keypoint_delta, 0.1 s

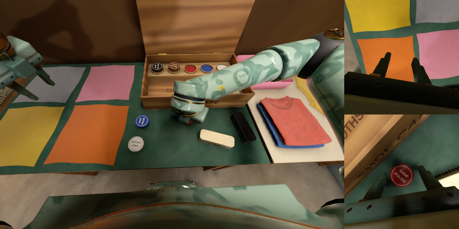R 68 406 224, 14 95 27, 89 0 -46, 77. L -391 258 237, -21 98 6, 31 1 95, 50. Base. Head -3 60. Camera 1199, 0 87 50, 100 0 0

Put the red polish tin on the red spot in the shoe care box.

R500512500504499498495499502 L500500500 B500500500 E500500
